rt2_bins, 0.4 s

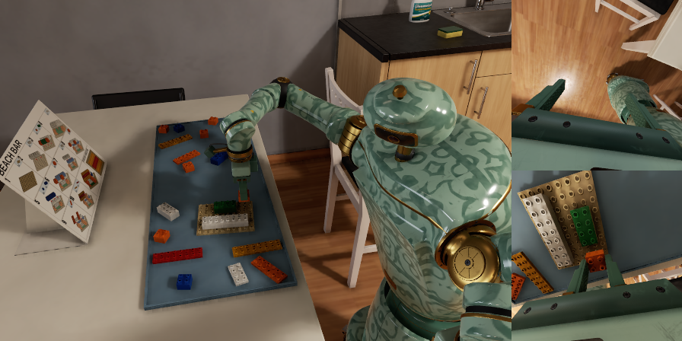R 479 -303 69, -1 0 -100, -21 -98 1, 30. L 352 433 194, 0 0 -100, 0 -100 0, 110. Base. Camera 657 638 792, -19 -81 -56, -97 26 -5

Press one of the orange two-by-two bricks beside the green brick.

0 130 130 116 128 128 130 254 128 128 128 128 128 128 0 128 128 128
